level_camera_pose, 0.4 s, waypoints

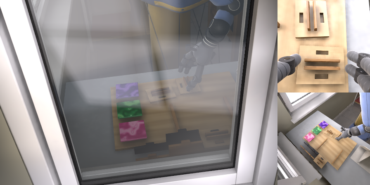R 128 899 1243, -47 88 3, -9 -9 99, 91, tips 0 -58 177, 15 56 178, -15 56 178. Base. Camera 957, -5 61 79, 100 9 0
R532725561453588503491491599091t500500500i500500500m500500500 B500500500

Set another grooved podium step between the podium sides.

R532727561453588504491491599092
